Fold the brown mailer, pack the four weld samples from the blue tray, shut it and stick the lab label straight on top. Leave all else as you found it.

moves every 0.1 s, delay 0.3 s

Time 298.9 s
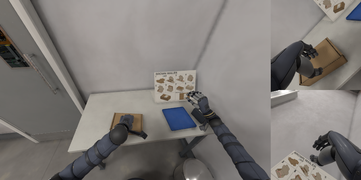C540 R597613364455513588479402503022t515528625i521566625m504565626r487566622l472568609e609618248 L492639325503598517485518403040t515481625i521425626m504426626r488425621l473423609e423631256

R553532469492513499500e490508487
R547531468491512500500e491506488
R540530468491511501500e491505488
R533527468492510501500e492505489
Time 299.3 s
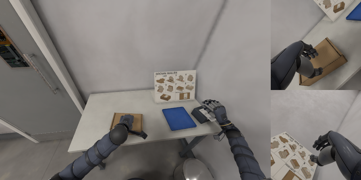C540 R625625354476522594476404517022t515528625i521566625m504565626r487566622l472568609e605622242 L492639325503598517485517403040t515481625i521425626m504426626r488425621l473423609e423631256

R526524471494508502500e493504490
R521520476495507502500e495503493
R515516481495505501500e496502494
R510510486497503501500e497501495
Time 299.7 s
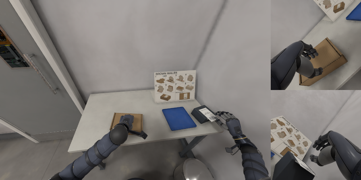C540 R642638342490533594480407531022t515528625i521566625m504565626r487566622l472568609e601625237 L492639325503598517485518403040t515481625i521425626m504426626r488425621l473423609e423631256

R505505493499502501500e499501498
R501502498499501500500e499501499
R500500500
hold
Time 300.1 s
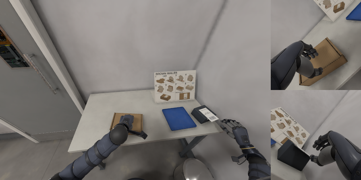C540 R651646331498540592486409539022t515528625i521566625m504565626r487566622l472568609e600626234 L492639325503598517485518403040t515481625i521425626m504426626r488425621l473423609e423631256

hold
R496506510t500498500i500502501m500502500r500502499l500502500
R492512521
R491511527i500501500
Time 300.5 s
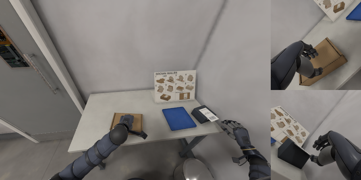C540 R652647331498541591486409540022t515528625i521566625m504565626r487566622l472568609e599626234 L492639325503598517485518403040t515481625i521425626m504426626r488425621l473423609e423631256

R491506527
R493502521
R495500514
R497499507
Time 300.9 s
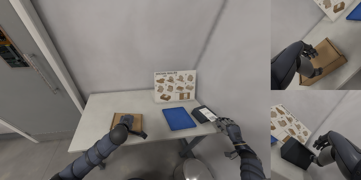C540 R649651338498541591486409540026t515527625i521568626m504567626r487568621l472569609e599626240 L492639325503598517485518403040t515481625i521425626m504426626r488425621l473423609e423631256

hold
hold
hold
Rt500506500i500496500m500494500r500496500l500495500
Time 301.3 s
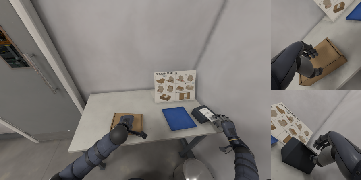C540 R647651345498541591486409540026t515527625i521567625m504567626r487568621l472569609e598627245 L492639325503598517485518403040t515481625i521425626m504426626r488425621l473423609e423631256

hold
Rt500506500i500495500m500494500r500496500l500495500
Rt500505500i500495500m500494500r500496500l500496500
Rt500505500i500495500m500494500r500496500l500496500
Rt500505500i500495500m500494500r500496500l500496500
Rt500505500i500495500m500494500r500496500l500496500
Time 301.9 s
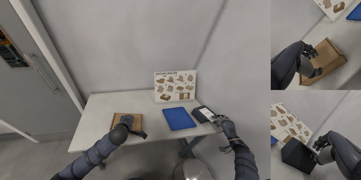C540 R647651345498541591486409540015t515532625i521563625m504561626r487564621l472565609e598627245 L492639325503598517485518403040t515481625i521425626m504426626r488425621l473423609e423631256

Rt500505500i500495500m500495500r500496500l500496500
Rt500505500i500495500m500496499r500496500l500496500
Rt500502499i500496500m500498499r500495500l500495500
Rt500506498i500498499m500497498r500491500l500493500
